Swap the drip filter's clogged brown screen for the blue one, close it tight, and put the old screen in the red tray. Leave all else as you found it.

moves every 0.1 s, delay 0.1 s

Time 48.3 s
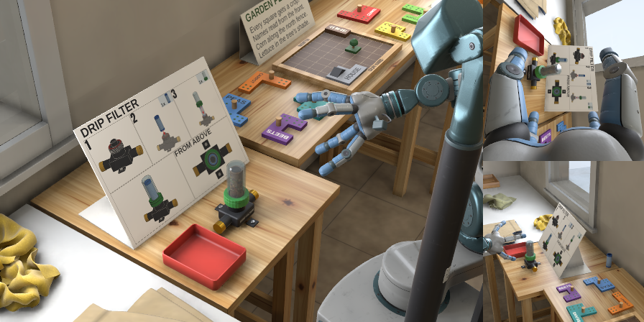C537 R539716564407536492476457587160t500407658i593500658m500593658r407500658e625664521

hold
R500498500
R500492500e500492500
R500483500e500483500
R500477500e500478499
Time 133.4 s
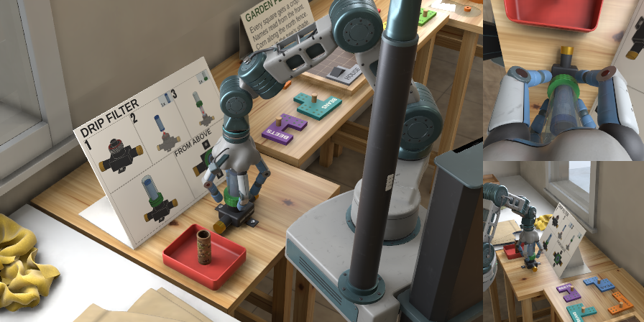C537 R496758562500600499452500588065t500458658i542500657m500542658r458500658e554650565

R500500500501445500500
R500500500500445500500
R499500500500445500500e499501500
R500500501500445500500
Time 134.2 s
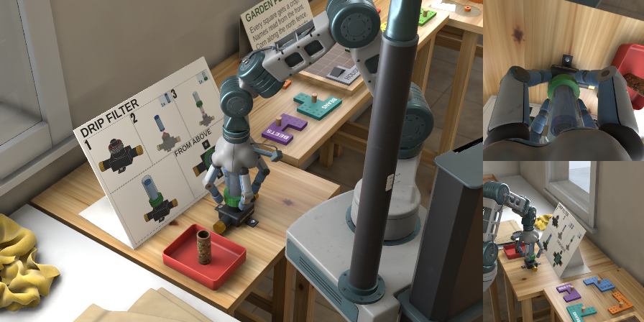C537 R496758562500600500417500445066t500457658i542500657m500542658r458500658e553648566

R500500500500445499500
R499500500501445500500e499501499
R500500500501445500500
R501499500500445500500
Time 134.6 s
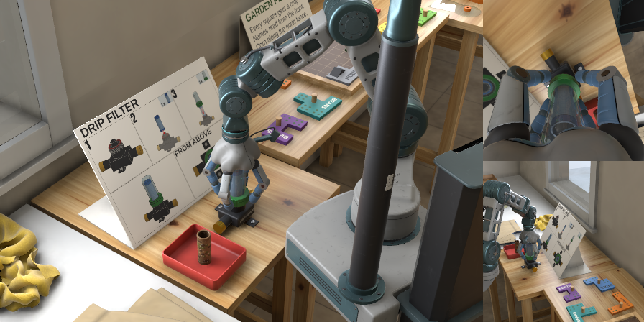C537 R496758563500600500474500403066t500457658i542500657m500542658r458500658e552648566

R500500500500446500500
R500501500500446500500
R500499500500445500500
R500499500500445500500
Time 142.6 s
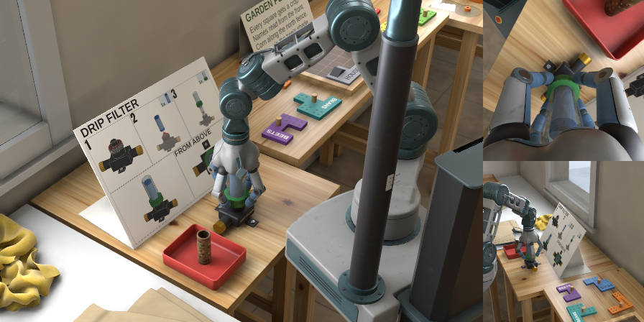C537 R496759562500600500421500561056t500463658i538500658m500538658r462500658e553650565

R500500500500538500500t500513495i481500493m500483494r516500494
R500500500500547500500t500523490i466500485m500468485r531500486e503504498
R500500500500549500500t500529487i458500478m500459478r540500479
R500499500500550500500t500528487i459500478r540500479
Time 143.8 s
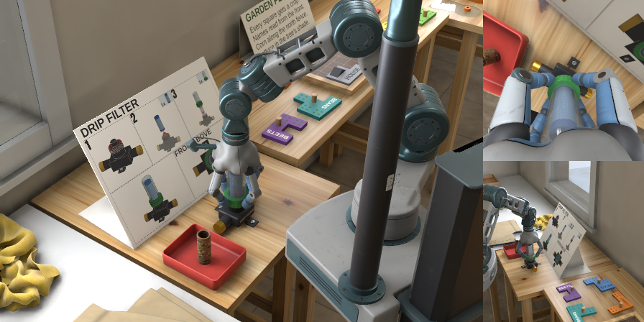C537 R495760562500600500577500564052t500466656i534500657m500537657r464500657e555653564

hold
hold
Rt500521492i467500484m500466484r534500484
Rt500507498i488500496m500488496r512500496
Rt500499500i501500500m500501500r499500500
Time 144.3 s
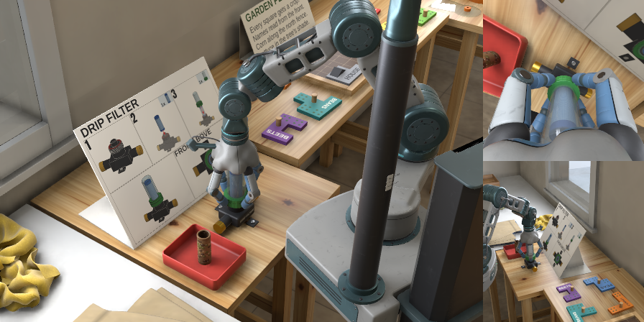C537 R495759562500600500577500564052t500466656i534500657m500538657r463500657e555653564

Rt500497500i503500500m500503500r497500500
Rt500495500i505500500m500505500r496500500
R501500500t500483500i518500500m500517500r483500500
Rt500474500i524500500m500519500r480500500
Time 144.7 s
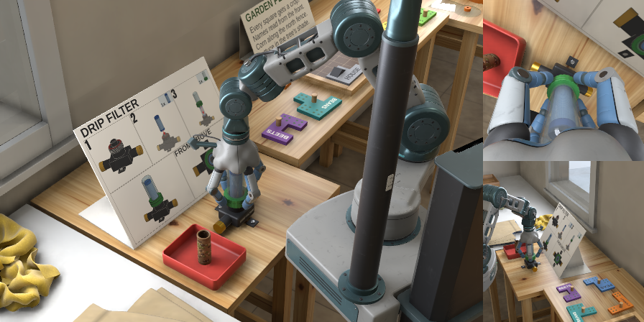C537 R496759563500600500580500560068t500457657i542500657m500544657r456500658e555653564

Rt500482500i518500500
Rt500493500
Ri502500500r497500500
hold
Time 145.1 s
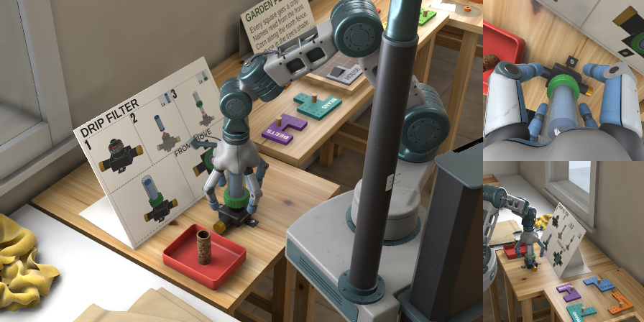C537 R496759563500600500580500559099t500440657i559500657m500559657r441500658e555653564

hold
R500499500
R500495500
R500490500
R500481500
R500471500
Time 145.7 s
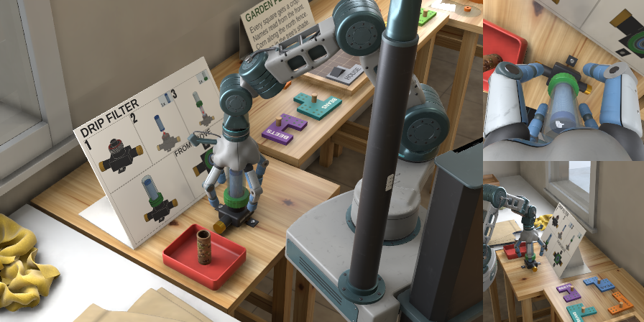C537 R496755563500600500580500559099t500440657i559500657m500559657r441500658e557651564

R500461500
R500455500
R500454500
R501458500500499500500
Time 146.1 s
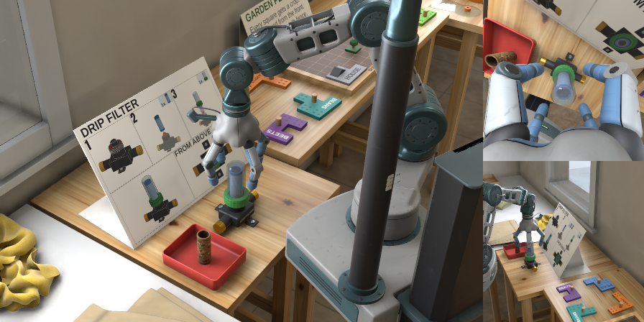C537 R496739562499600500580501560099t500440657i559500657m500559657r441500658e562647564

R502466500500497502500
R504475500500495504500
R506483500501491507500
R508489500501488510500
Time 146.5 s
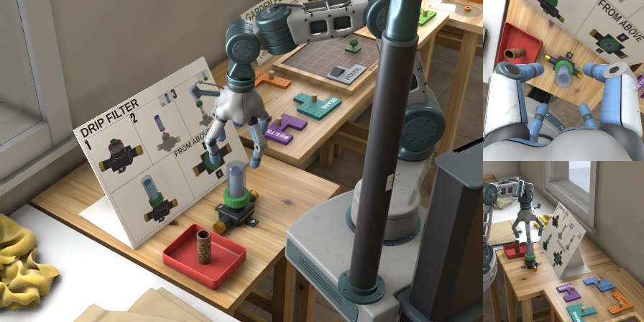C537 R497725562493600500575506566099t500440657i559500657m500559657r441500658e572643564

R511490500502484513500
R513490501503482516500e546492499
R514490501505482517500e548494500
R513491501505482516500
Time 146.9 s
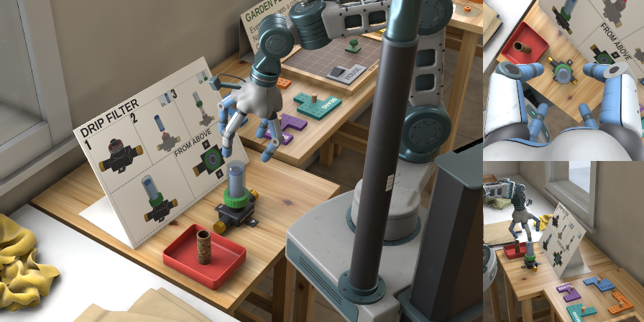C537 R501721563473596500556516581099t500440657i559500657m500559657r441500658e586641564

R512492500505485513500
R510493499505488511500
R506495499504492508500
R503497500502495504500
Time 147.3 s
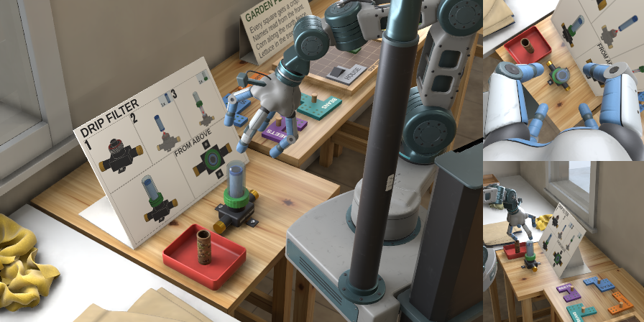C537 R506717563454589499533518593099t500440657i559500657m500559657r441500658e605641562

R501499500
R500500501500500501500
hold
R500500500500500500500
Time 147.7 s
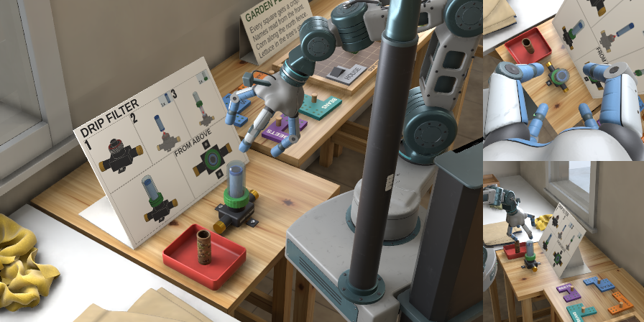C537 R506717563453588499531518593099t500440657i559500657m500559657r441500658e606641562

R500500500
hold
hold
hold
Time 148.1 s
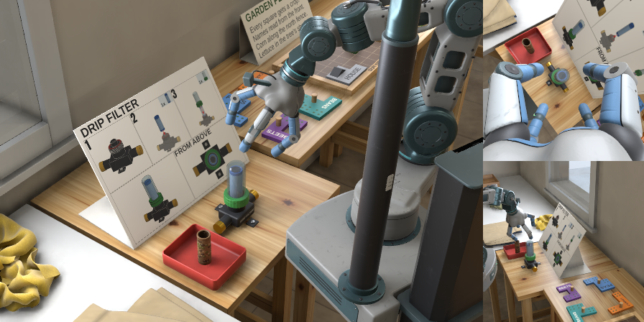C537 R506717563453588499531518593099t500440657i559500657m500559657r441500658e606641562

hold
hold
hold
hold
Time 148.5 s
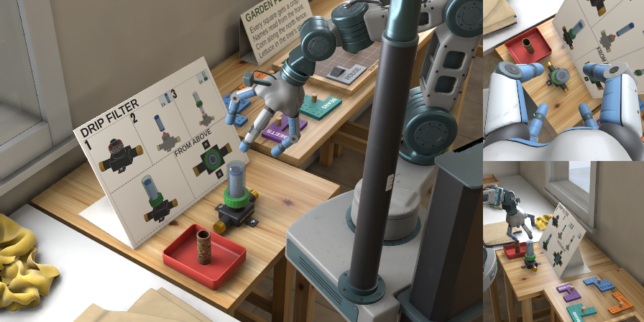C537 R506717563453588499531518593099t500440657i559500657m500559657r441500658e606641562

hold
hold
hold
hold
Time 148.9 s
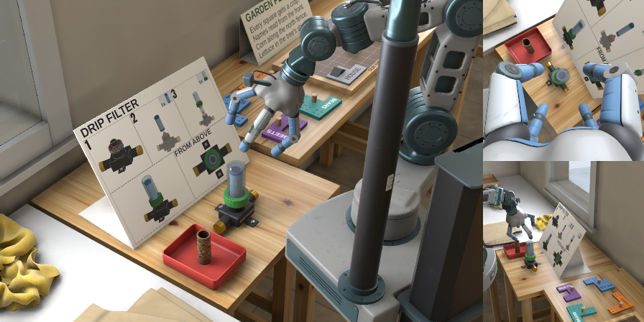C537 R506717563453588499531518593099t500440657i559500657m500559657r441500658e606641562

done
